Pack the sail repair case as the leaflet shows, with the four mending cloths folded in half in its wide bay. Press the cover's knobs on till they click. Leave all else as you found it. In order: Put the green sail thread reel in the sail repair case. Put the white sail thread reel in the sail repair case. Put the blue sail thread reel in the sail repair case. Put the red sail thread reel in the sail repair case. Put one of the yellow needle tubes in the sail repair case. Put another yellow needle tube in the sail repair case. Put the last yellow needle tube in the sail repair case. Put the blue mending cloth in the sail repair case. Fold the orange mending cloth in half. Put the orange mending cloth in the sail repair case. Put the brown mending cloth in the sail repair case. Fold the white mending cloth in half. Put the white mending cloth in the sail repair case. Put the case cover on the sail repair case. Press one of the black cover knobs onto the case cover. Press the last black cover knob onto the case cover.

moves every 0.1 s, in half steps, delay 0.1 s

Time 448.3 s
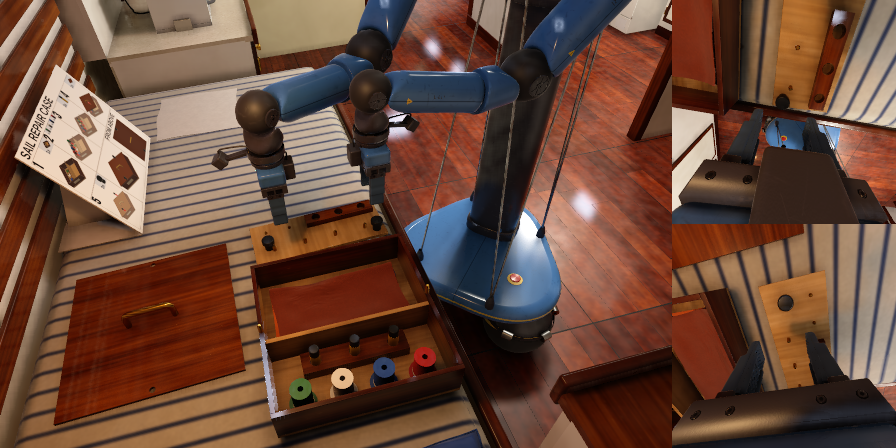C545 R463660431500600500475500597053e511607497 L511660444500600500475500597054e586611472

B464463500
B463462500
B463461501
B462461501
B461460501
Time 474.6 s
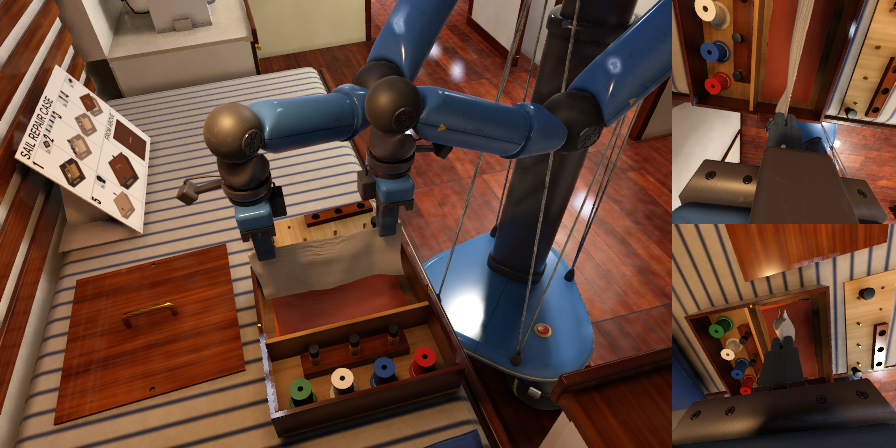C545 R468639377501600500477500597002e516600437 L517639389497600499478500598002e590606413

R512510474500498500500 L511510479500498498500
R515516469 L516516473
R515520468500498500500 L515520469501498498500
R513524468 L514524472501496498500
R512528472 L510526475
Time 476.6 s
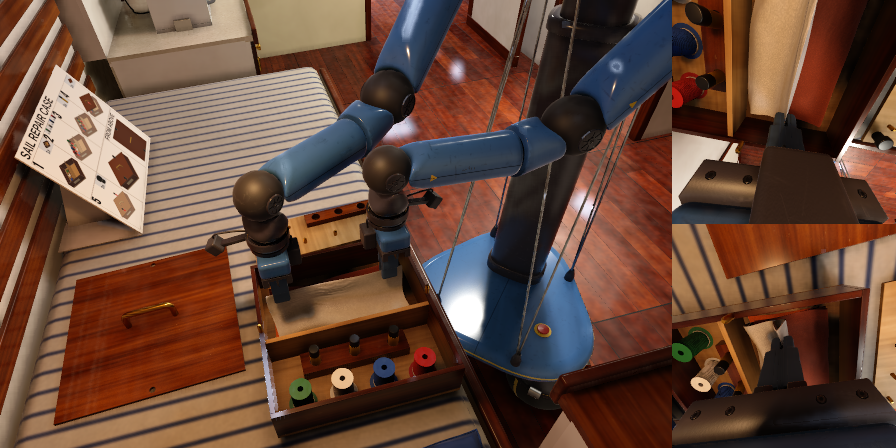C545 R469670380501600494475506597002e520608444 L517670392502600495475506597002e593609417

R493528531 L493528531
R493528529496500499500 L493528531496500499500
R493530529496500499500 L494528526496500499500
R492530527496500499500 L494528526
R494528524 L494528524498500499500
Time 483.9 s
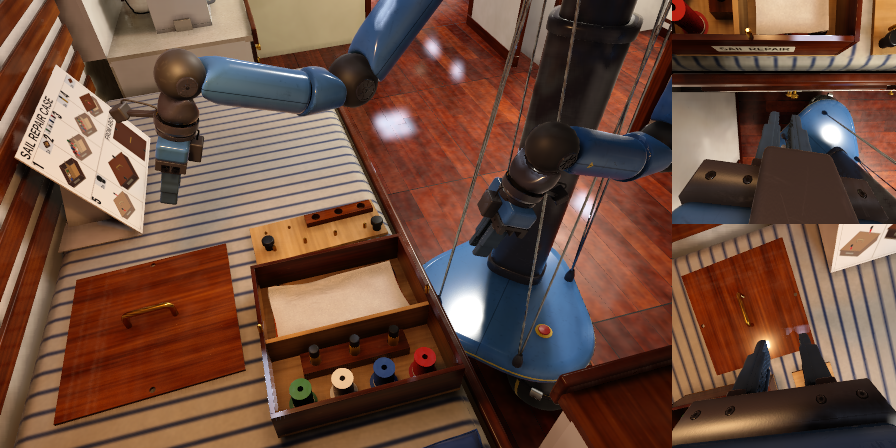C545 R421632405465593493482501598038e506604446 L562662395467594497491500600014e650633429

B521520554
B518517548
B513512534
L498496509498500500500 B505505514
hold
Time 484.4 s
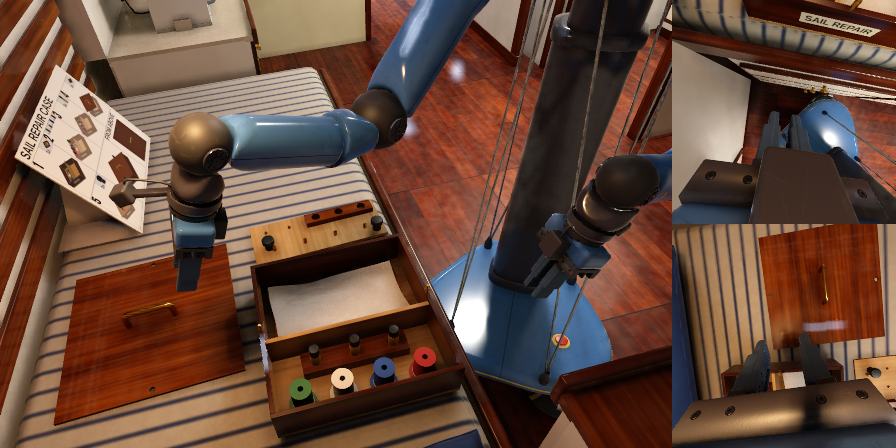C545 R441632359466593489466499594038e515604419 L581663372467594492475499597014e660633423

hold
hold
hold
hold
hold
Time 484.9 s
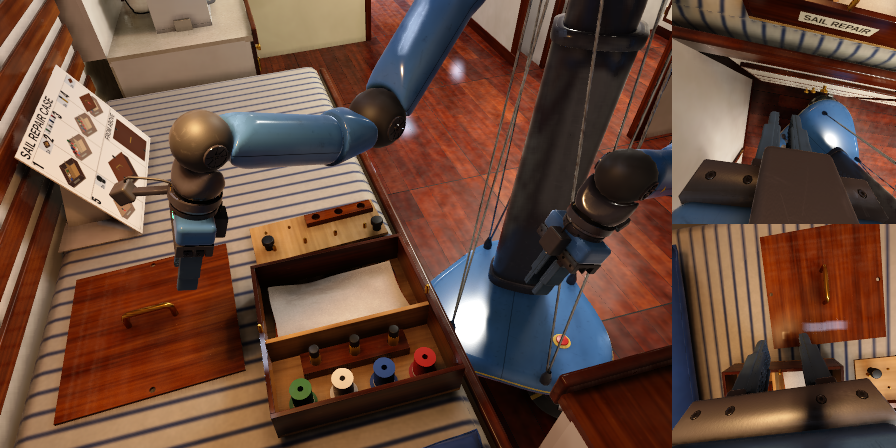C545 R439632362466593488466500594038e515604420 L579662375467594492475500597014e660633424

hold
hold
hold
hold
R501508498e500508500 L501508498e500508500
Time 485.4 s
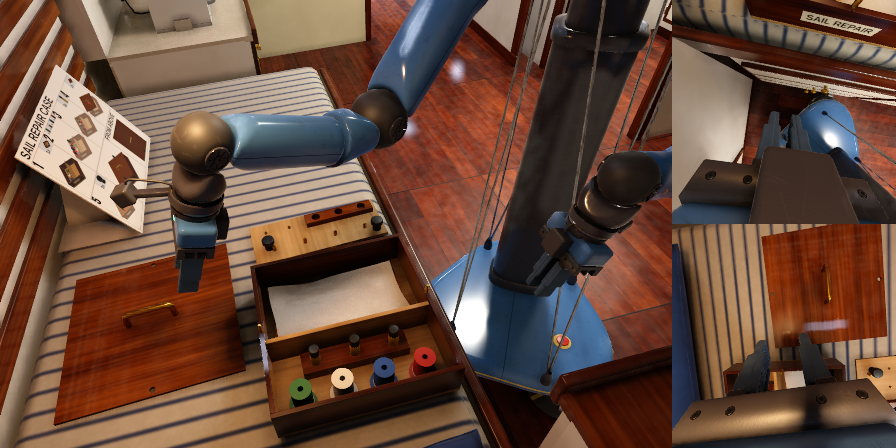C545 R439632362466593488466500594038e515604420 L579662375467594492475500597014e660633424

R502520500e500522500 L502520500e500522500
R500534500e500536500 L500534502e500536500
R498544500e500542500 L499546502e500542500
R500554500e502546501 L500554500e502542501
R500550500e502544501 L500548500e502540501
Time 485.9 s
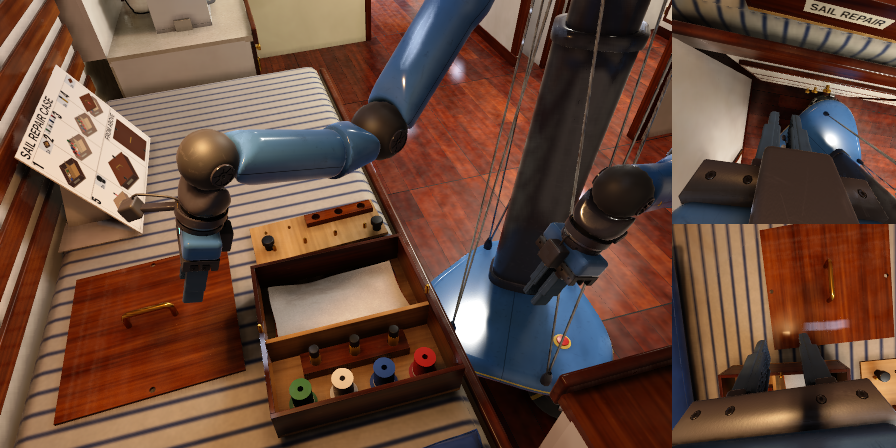C545 R440641362466593488466500594038e515614420 L580671374467594492475500597014e660642424

R500540500e500540500 L500540500e500540500
R500534500e500540500 L500538500e500540500
R500538502e500542500 L500540500e500540500
R500540500e500540500 L500538500e500540500
R500538500e500540500 L500538500e500540500
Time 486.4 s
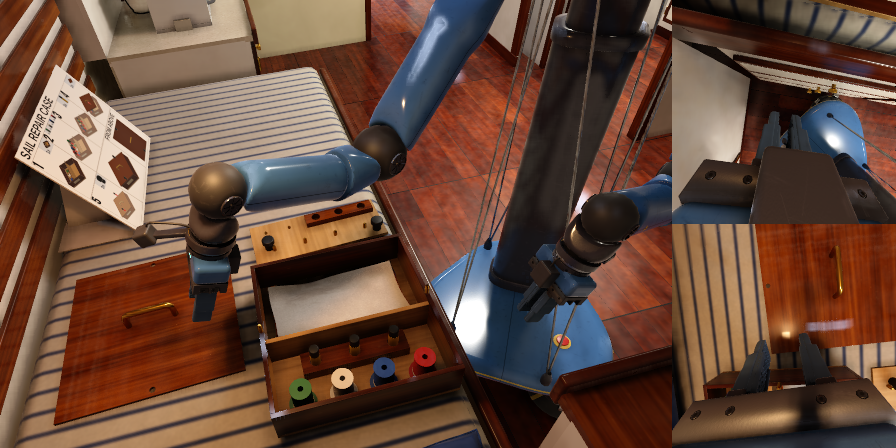C545 R440653362466593488466500594038e515625420 L580683374467594492475500597014e660653424

R500536500e500540500 L500538500e500540500
R500536500e500540500 L500538500e500540500
R500530500e498538499 L500530500e498540499
R500518500e498528499 L500516500e497530497
hold
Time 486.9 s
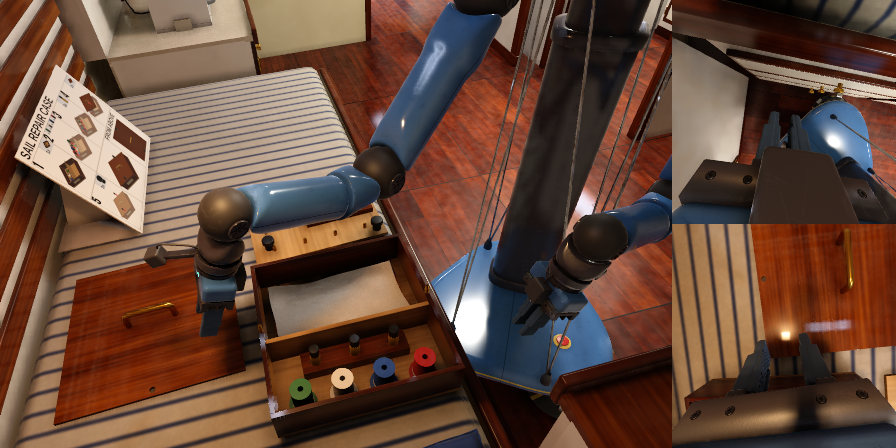C545 R440663362466593488466500594038e515635420 L580693374467594492475500597014e660663424

hold
hold
hold
hold
R488502509
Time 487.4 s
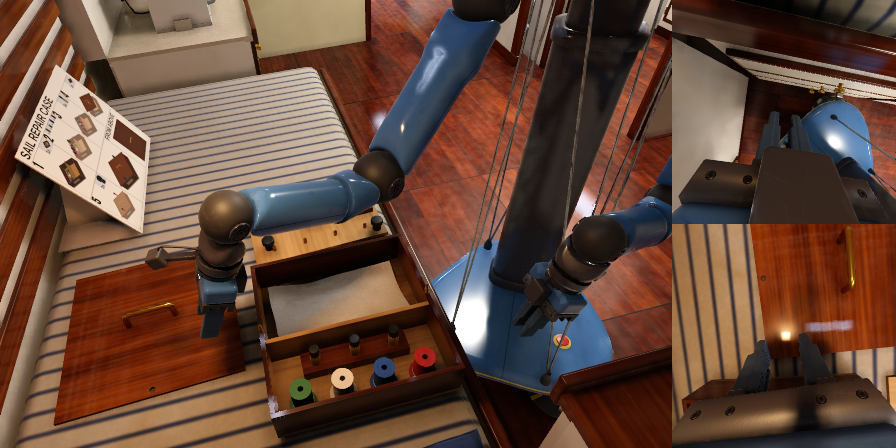C545 R440663362466593488466500594038e515635420 L579693374467594492475500597014e660664424

R473500517500500502500
R455500526499502504500
R444500532497502505500
R439502536497502505500
R436500534499502504500
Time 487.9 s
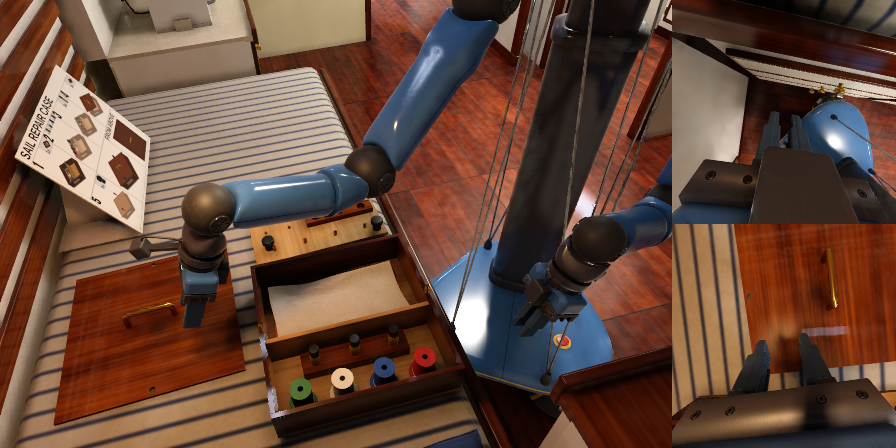C545 R427663369463592487468500595038e509633423 L579693374467594492475500597014e660664424

R436502532499502504500
R437504530497502505500
R438510532497504505500
R437512530499504506497
R445516526499502506500
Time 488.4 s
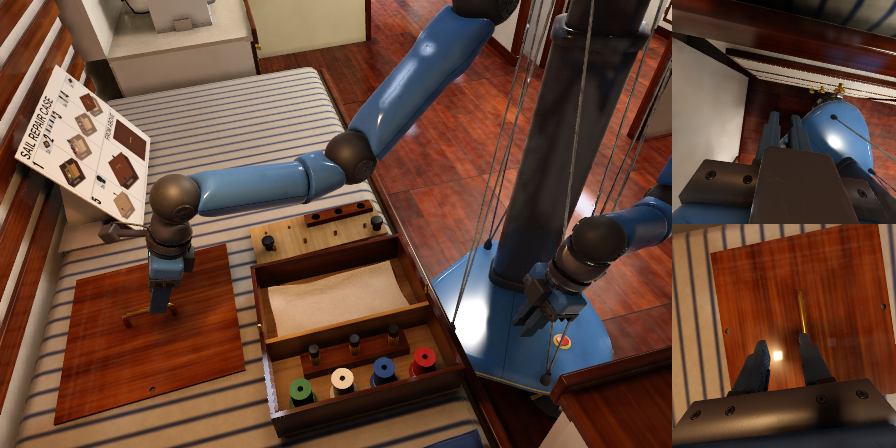C545 R410666377459590487470500595038e501626426 L579693374467594492475500597014e660664424

R452518522499502504500
R465516515499502502496
R476510510
R489506505
hold
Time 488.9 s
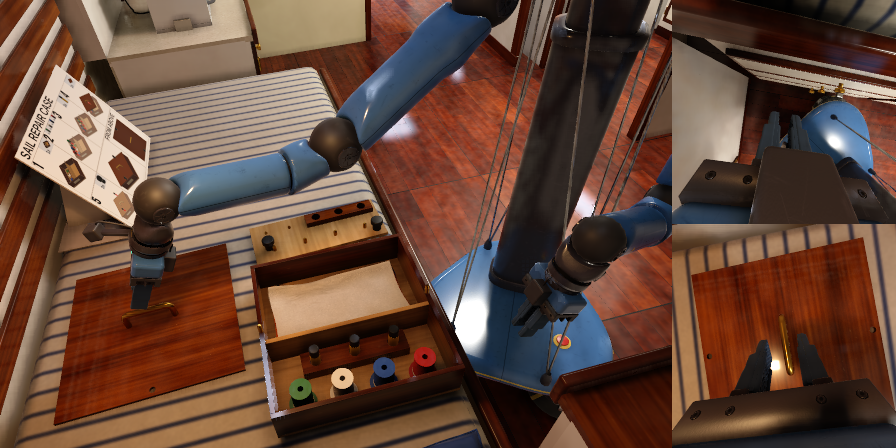C545 R401669381457589487471500596034e496621428 L579693374467594492475500597014e660664424

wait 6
R502498500
hold
hold
hold
R498508499
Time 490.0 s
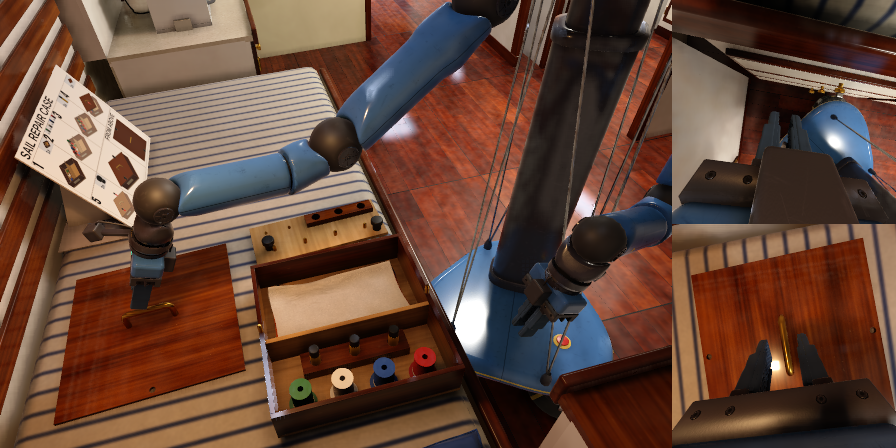C545 R401669381457589487471500596034e496621428 L579693374467594492475500597014e660664424

R497518497500500502496
R497530497
R498538499498500500494
R496540499
R496538499
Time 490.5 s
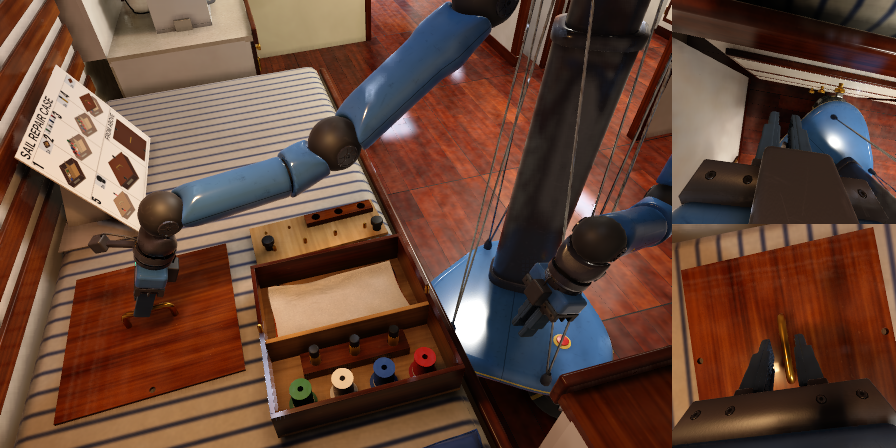C545 R400678380456589487471500596028e495620427 L579693374467594492475500597014e660664424

R498528500
R500518500
R500508500
hold
hold
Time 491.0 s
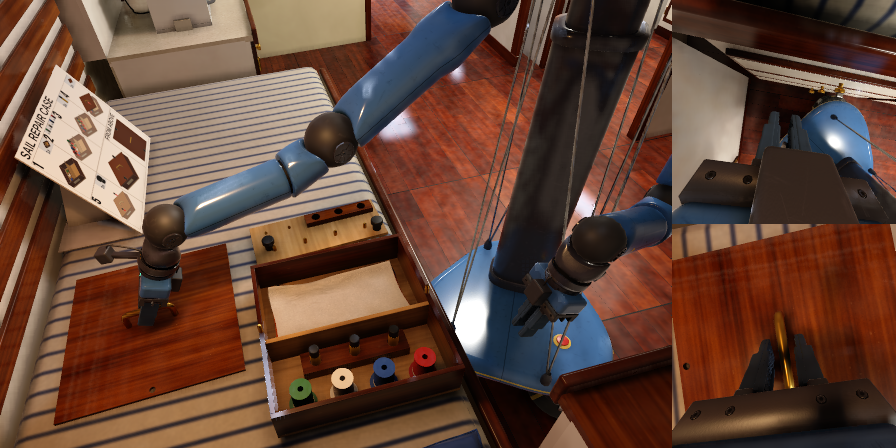C545 R400682380456589487471500596028e494618427 L579693374467594492475500597014e660664424

R500500500500500500472
hold
hold
hold
hold
hold
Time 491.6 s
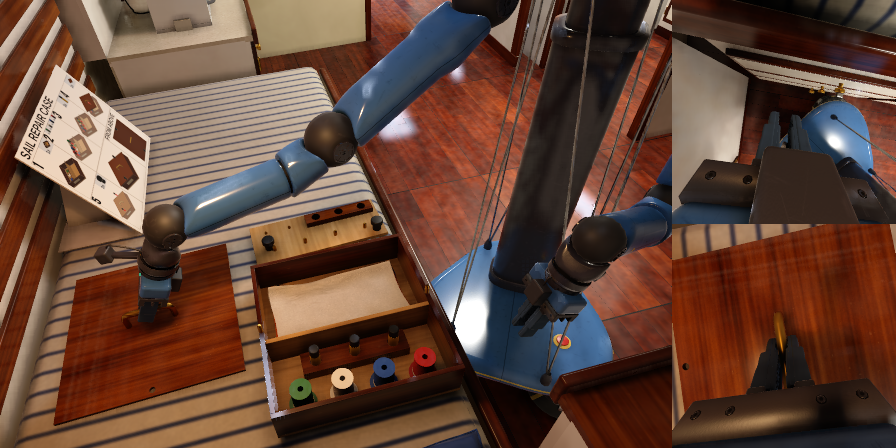C545 R400683380456589487471500596011e494617427 L579693374467594492475500597014e660664424

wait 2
R500496500 L500498500
R500488500e502494500 L500490500e500490500
R500476500e502482500 L502480500e500478500
R500462500e502468500 L502468501e502468501
R502454501e502464500 L502460501e500462500
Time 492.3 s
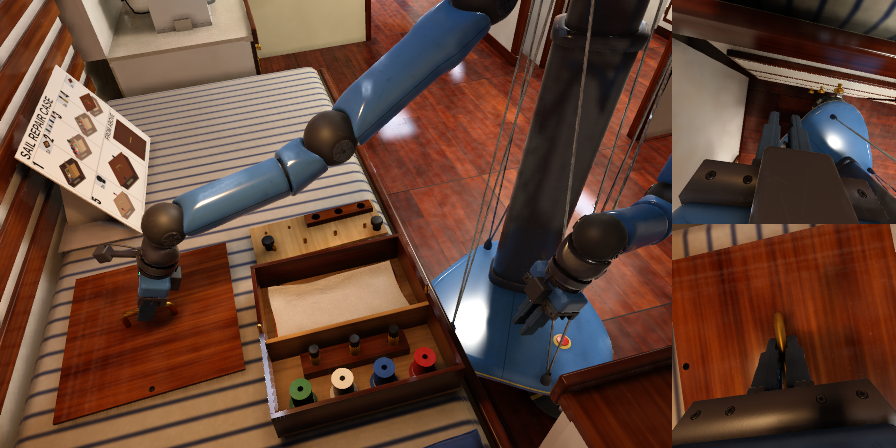C545 R400680380457589487471500596011e494614427 L579690374467594492475500597014e660660424

R502444501500500502500e504466501 L502452501e498458499
R502444500e504464501 L500450500e498458499
R502448500e502462500 L500452500e498458499
R500454502e500460500 L502456501e500458500
R500456502e500458500 L502460501e500458500
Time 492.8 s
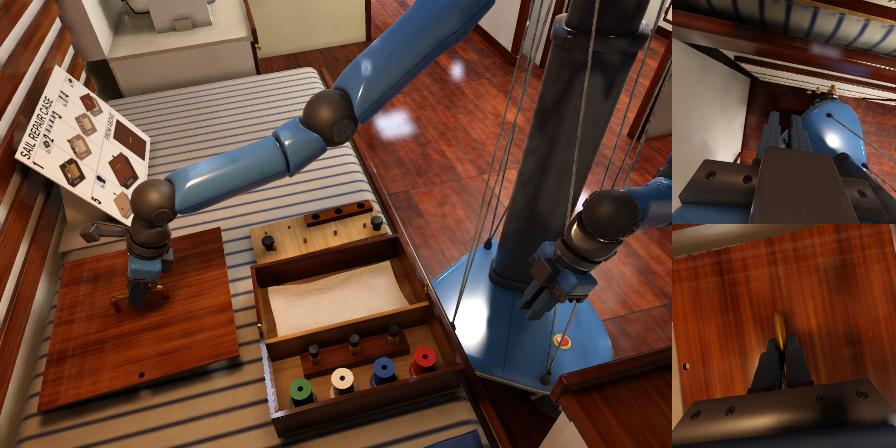C545 R400667380456589487471500596011e495603427 L579677374467594492475500597014e659648424

R502454500e500458500 L502460501e500458500
R502452500e500460500 L500458500e500458500
R502452500e500460500 L500456500e500458500
R500452502e500458500 L502456500e500458500
R500452502e500458500 L502456501e500458500
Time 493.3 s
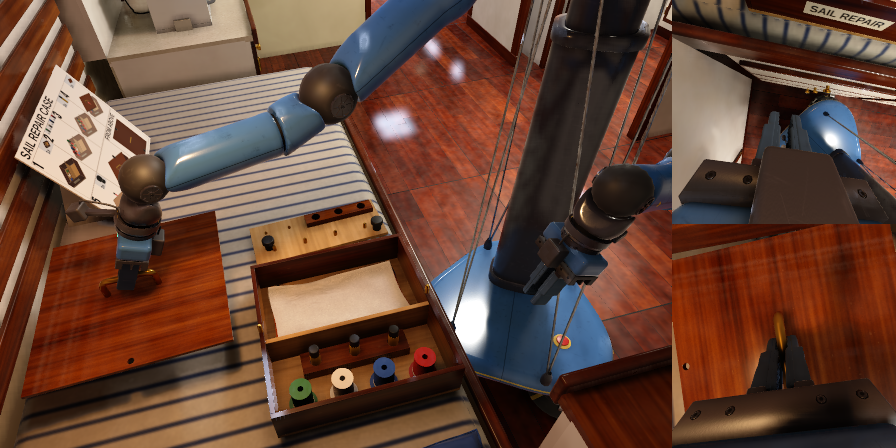C545 R400655380456589487471500596011e495592427 L579665374467594492475500597014e659636424

R500456500e500458500 L502460501e500458502
R502458500e500458500 L500460502e500460500
R502454500e500460500 L500458500e500460500
R502454501e500460500 L502458500e500460500
R502456501e500460500 L502460501e500458500
